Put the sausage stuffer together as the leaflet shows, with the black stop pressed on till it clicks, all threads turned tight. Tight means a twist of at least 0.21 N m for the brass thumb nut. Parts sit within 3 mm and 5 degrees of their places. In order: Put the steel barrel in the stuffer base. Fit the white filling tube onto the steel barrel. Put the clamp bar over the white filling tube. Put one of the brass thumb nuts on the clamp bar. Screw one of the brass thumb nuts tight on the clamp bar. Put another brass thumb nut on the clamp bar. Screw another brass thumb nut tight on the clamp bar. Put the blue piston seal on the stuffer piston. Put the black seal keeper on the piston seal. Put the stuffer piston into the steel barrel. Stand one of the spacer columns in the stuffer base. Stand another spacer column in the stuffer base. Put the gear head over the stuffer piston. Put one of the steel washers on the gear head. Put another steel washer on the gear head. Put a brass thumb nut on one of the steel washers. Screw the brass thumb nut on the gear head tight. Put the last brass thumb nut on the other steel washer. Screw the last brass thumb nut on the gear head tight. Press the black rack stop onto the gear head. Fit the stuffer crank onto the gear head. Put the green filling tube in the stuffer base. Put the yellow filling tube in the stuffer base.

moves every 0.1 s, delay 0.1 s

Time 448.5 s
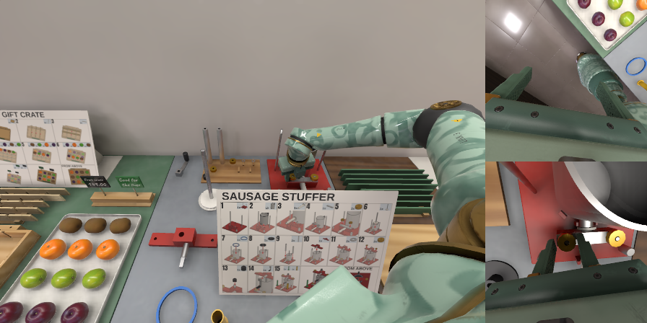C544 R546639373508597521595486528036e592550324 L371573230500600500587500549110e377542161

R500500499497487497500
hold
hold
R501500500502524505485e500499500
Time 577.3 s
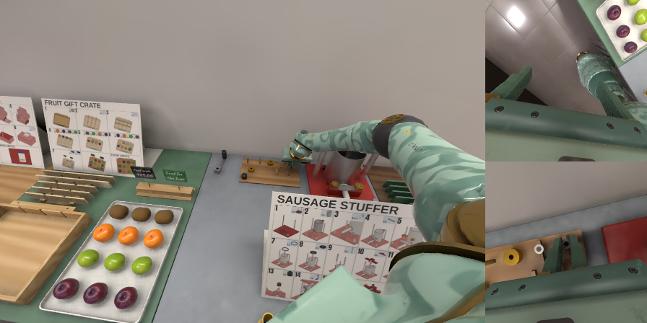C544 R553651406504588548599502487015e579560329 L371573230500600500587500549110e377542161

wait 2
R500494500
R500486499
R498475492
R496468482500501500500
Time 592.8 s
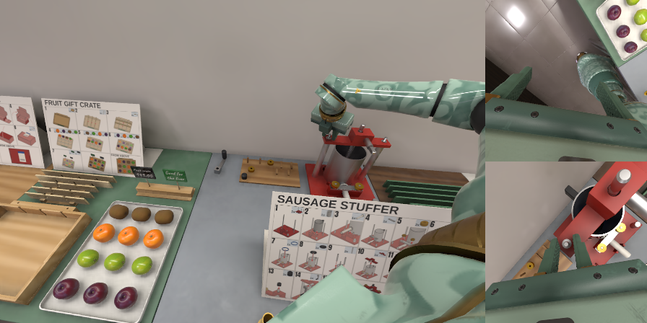C544 R574600387531588535573501432024e605538315 L371573230500600500587500549110e377542161

R491475503
R480477507500499500519
R465497512
R455521515500498500500
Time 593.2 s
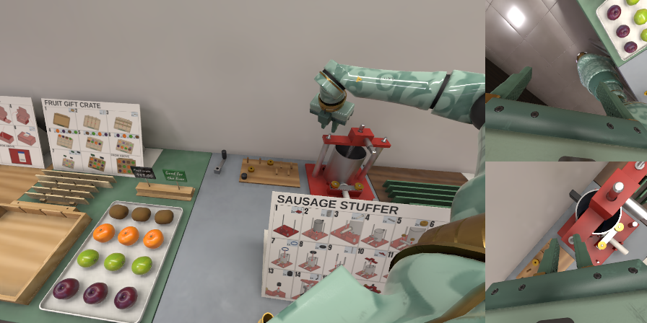C544 R569592389531588536574502433043e599535320 L371573230500600500587500549110e377542161

R455538516500498500500
R461546516500498500500
R467550516500498501500
R469552517500497501500
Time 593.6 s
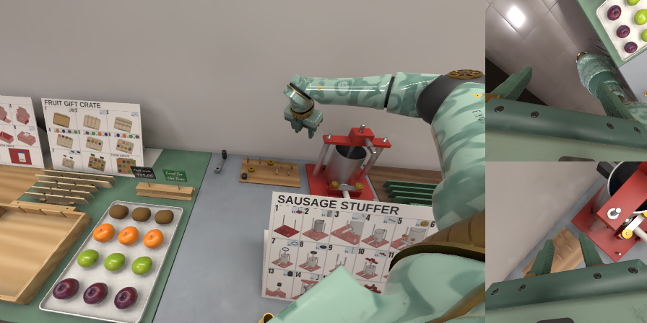C544 R551608396530588535575500434043e583542330 L371573230500600500587500549110e377542161

R468552518501497501500
R468550517501497500500
R470545514501497500500
R474537510501496501500
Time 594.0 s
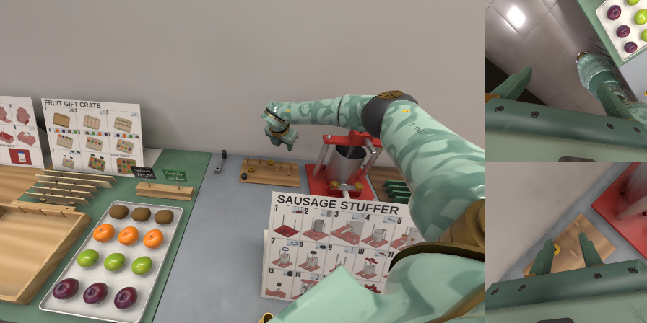C544 R538629404529589536577500437043e564555334 L371573230500600500587500549110e377542161

R481525505
R488514502501498500500
R495506500
R499502500500499500500
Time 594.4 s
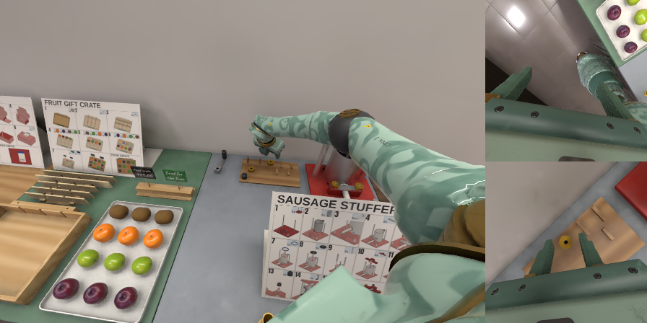C544 R530638406528588538580501439043e555560334 L371573230500600500587500549110e377542161

hold
hold
R501506501
R501513502
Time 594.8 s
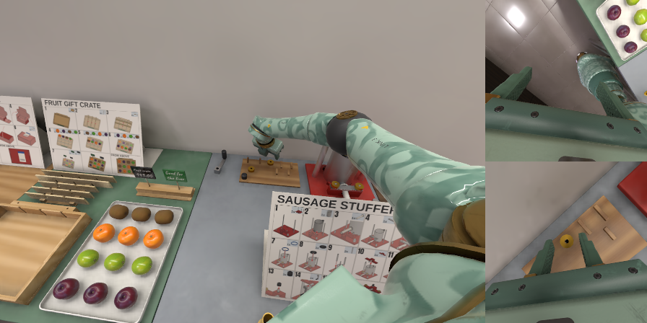C544 R530639406527589538580501440043e555561334 L371573230500600500587500549110e377542161

R500520501
R500523501501500501500
R501521501
R501515500500500500500
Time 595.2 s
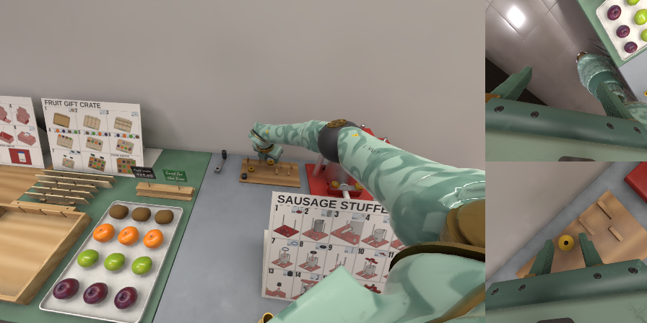C544 R531648407527589538580502440043e550567332 L371573230500600500587500549110e377542161

R499508499
hold
R500500500
R501499500500500500460
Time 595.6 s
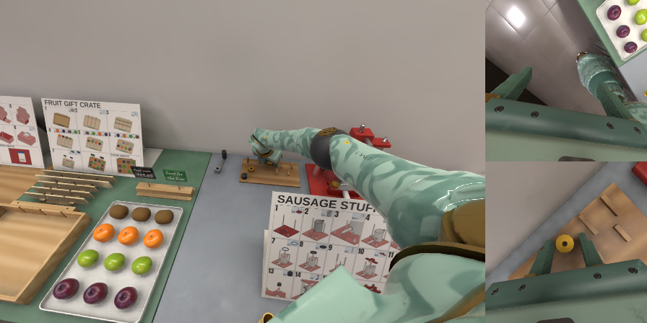C544 R530651407527589538580502440043e548569331 L371573230500600500587500549110e377542161

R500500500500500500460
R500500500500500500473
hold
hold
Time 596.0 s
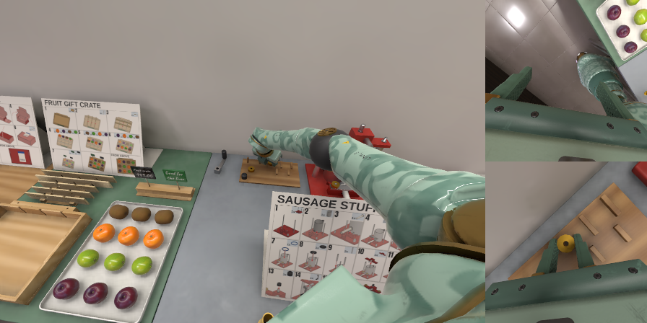C544 R530651407527589538580501439028e548569331 L371573230500600500587500549110e377542161

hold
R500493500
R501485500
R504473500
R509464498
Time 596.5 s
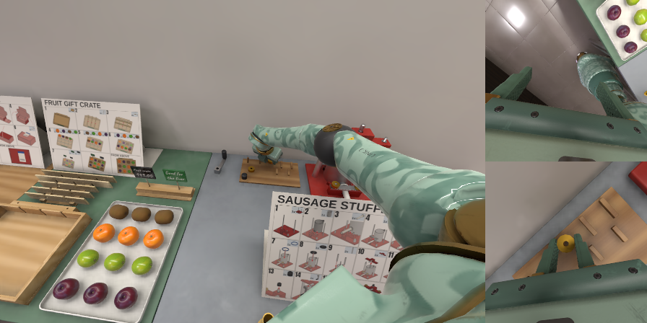C544 R531645407527589538580502440028e552565332 L371573230500600500587500549110e377542161

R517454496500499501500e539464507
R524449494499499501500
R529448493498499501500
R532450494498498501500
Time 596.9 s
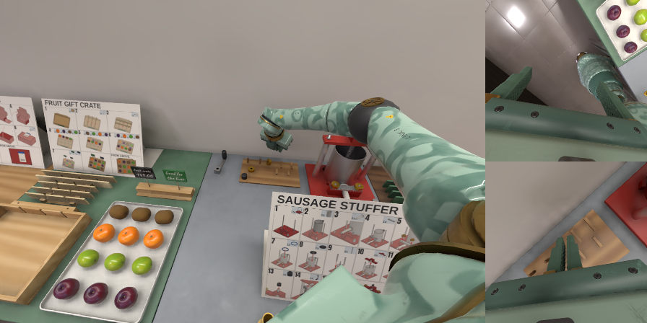C544 R540625405525589538581502441000e570550334 L371574230500600500587500549110e377543161

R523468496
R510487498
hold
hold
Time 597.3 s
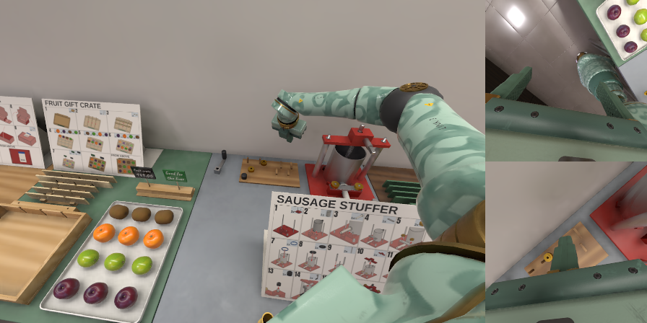C544 R545617404524589538582502442000e577545332 L371574230500600500587500549110e377542161

hold
R500500499500501500540
R497501499498504502540
R493504498495509504540
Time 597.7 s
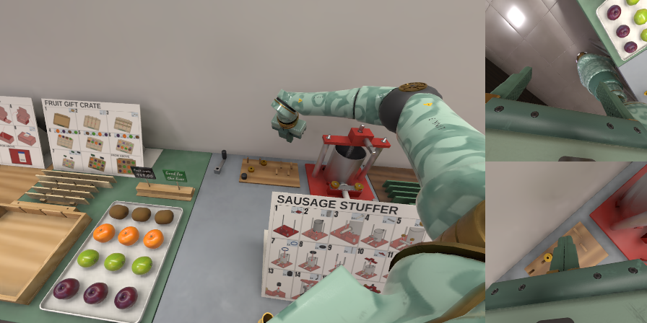C544 R545617404524590536580502440031e576545332 L371573230500600500587500549110e377543161

R488511496491517508512
R484518493488525512500
R483524490487530516500
R482527489487533519500
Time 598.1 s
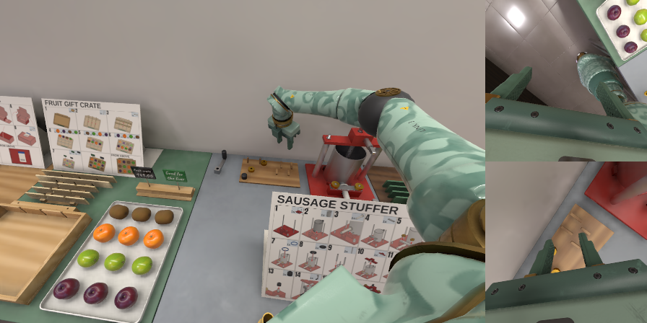C544 R539624401517598514556502417043e566551334 L371574230500600500587500549110e377542161

R483526490489534521500
R483524492492534522500
R485520496496534522500
R485517500498534523500
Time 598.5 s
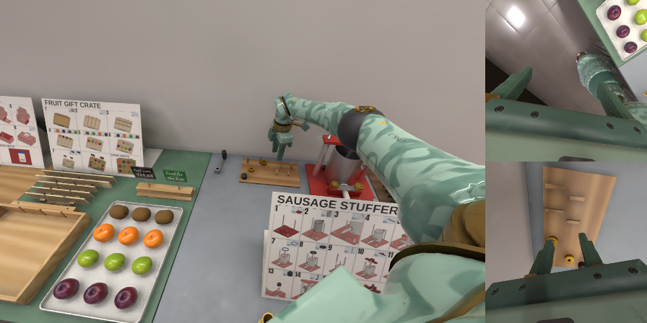C544 R531634399487599500509501400043e562560333 L371574230500600500587500549110e377542161

R486515504501534523500
R488513508505534523500
R489510512508533522500
R491507513509531520500
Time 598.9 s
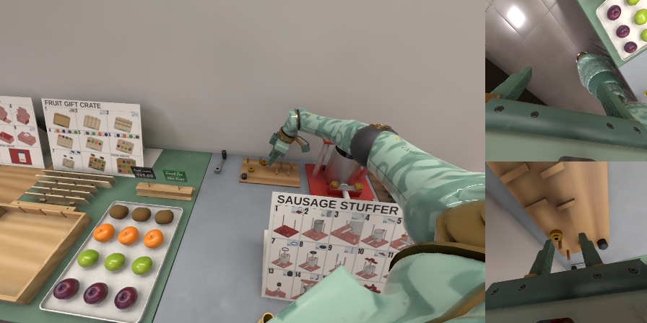C544 R526640402459590517460499408043e573568328 L371574230500600500587500549110e377543161

R494504511508523514500
R496502508506514509500
R497500505504507505500
hold
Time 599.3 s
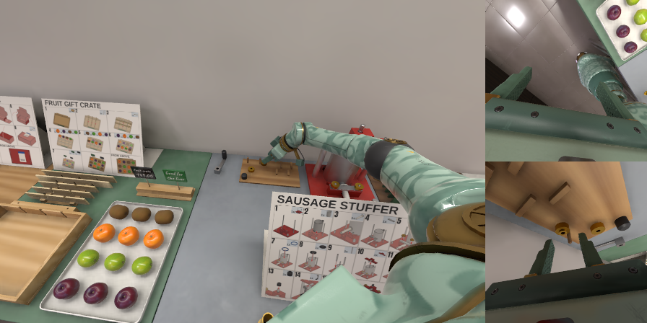C544 R524641405453581534439498421043e578572324 L371574230500600500587500549110e377543161

hold
hold
R499505502
R497510504
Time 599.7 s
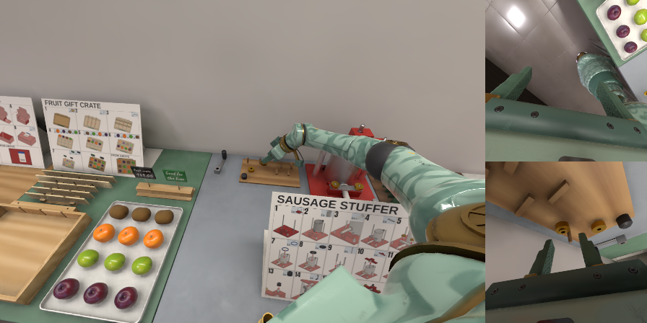C544 R524642406452581535439499421043e577573324 L371574230500600500587500549110e377542161

R495514505501500499500
R495514506
R496513505501500500500
R497510504
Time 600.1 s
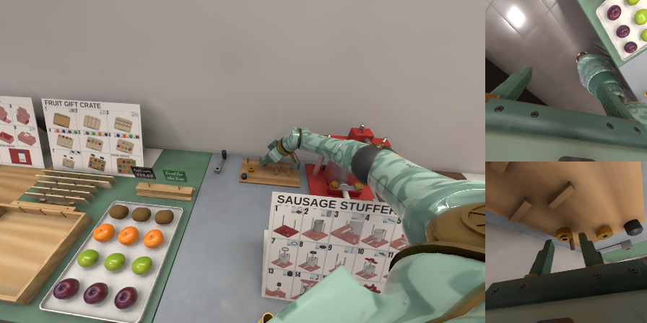C544 R522648408453580536439500421043e570576325 L371574230500600500587500549110e377542161

R499506502
hold
hold
R500499500500500500460
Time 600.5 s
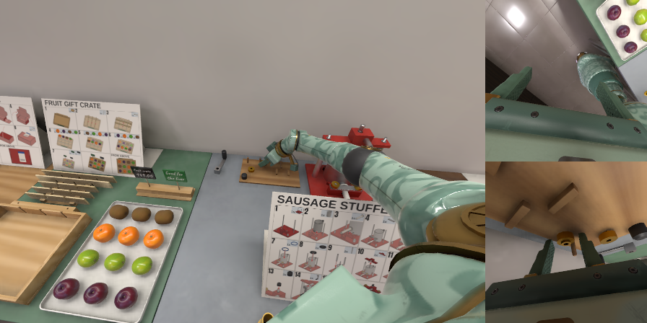C544 R522649409453580536439500421043e567577325 L371574230500600500587500549110e377542161

R500499500500500500460
R500499500500500500469
hold
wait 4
R501493499
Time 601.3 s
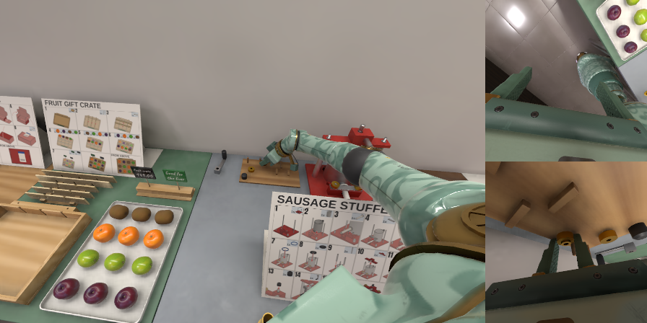C544 R522649409453580536439500421027e567577325 L371574230500600500587500549110e377542161

R502486499
R502476498500499499500
R501469494499498498500
R494474480494491491500
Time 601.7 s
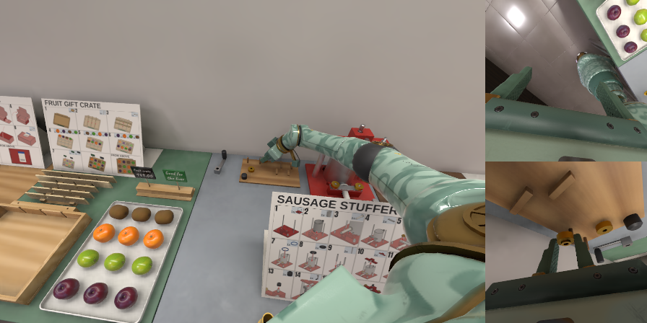C544 R522640408454581535440501420027e575572326 L371574230500600500587500549110e377542161

R487484465489483483500
R483493454487477476500
R482498449488474471500
R481502447490473468500
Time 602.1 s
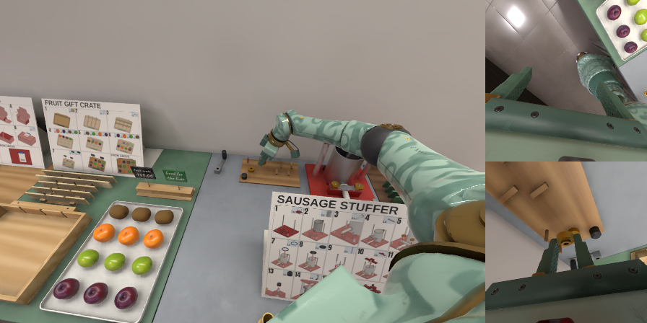C544 R516637390475596511467502406027e572563330 L371574230500600500587500549110e377542161

R482504448493473467500
R482507450496473467500
R482508452499473466500
R482508454503474466500
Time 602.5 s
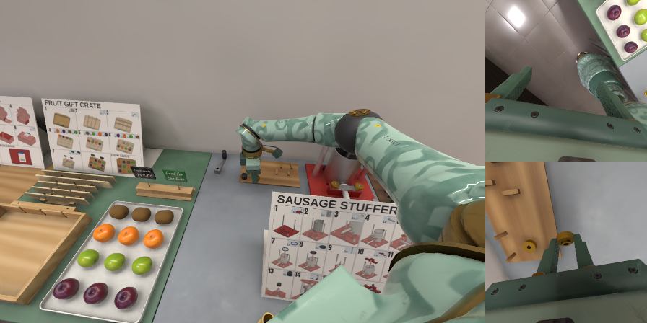C544 R508641369520598504506502400026e555559334 L371574230500600500587500549110e377542161

R481508455506474467500
R480508455509473468500
R479506457512474470500
R480504463513477475500
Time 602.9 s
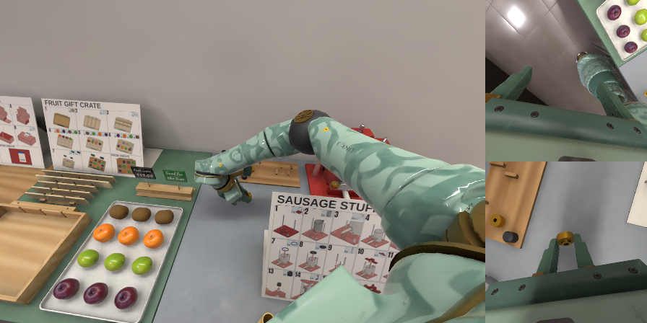C544 R500645349558574534547503412026e528559331 L371574230500600500587500549110e377542161

R483502468512481480500
R488501478509487486500
R492500487506492492500
R496500494
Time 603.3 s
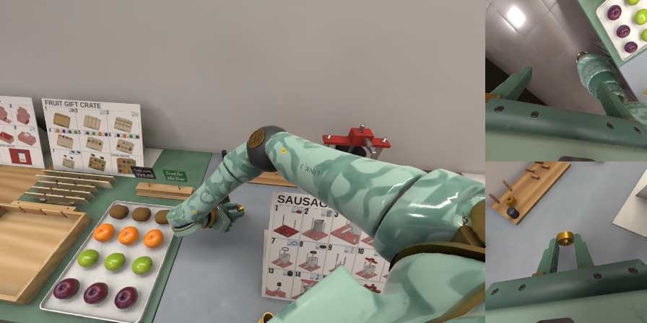C544 R496645342563559551561503421026e511562322 L371574230500600500587500549110e377542161

R499500497500499499500
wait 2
R500500500
R500502500
R500504499
